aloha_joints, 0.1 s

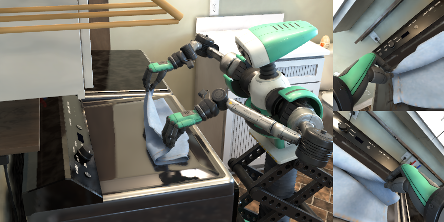R joints 134 70 -97 134 -122 72 -111, 520 -188 1058, 40 1 -92, 92 1 40, 0, tips 16 43 125, 20 55 127, 2 49 125, -13 47 121, -27 48 109. L joints 125 73 -93 129 55 -68 64, 549 219 1032, 37 -1 -93, -93 0 -37, 0, tips 17 -39 125, 22 -51 126, 8 -49 126, -13 -47 122, -28 -49 109. Torso joints 163. Base. Camera 892 1421 1734, -24 -87 -43, -96 26 1
[2.174, 1.274, -1.619, 2.256, 0.964, -1.190, 1.110, 0.00, 0.017, -0.039, 0.125, 0.022, -0.051, 0.126, 0.008, -0.049, 0.126, -0.013, -0.047, 0.122, -0.028, -0.049, 0.109, 2.346, 1.227, -1.691, 2.342, -2.132, 1.263, -1.936, 0.00, 0.016, 0.043, 0.125, 0.020, 0.055, 0.127, 0.002, 0.049, 0.125, -0.013, 0.047, 0.121, -0.027, 0.048, 0.109, 0.163, 0.000, 0.000, 0.000]

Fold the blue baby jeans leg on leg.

[2.173, 1.282, -1.619, 2.269, 0.954, -1.191, 1.115, 0.00, 0.020, -0.076, 0.106, 0.019, -0.029, 0.115, 0.005, -0.038, 0.119, -0.013, -0.047, 0.122, -0.027, -0.048, 0.109, 2.349, 1.236, -1.687, 2.353, -2.119, 1.271, -1.937, 0.00, 0.020, 0.081, 0.105, 0.019, 0.033, 0.116, 0.005, 0.039, 0.120, -0.013, 0.047, 0.122, -0.027, 0.049, 0.109, 0.163, 0.000, 0.000, 0.000]
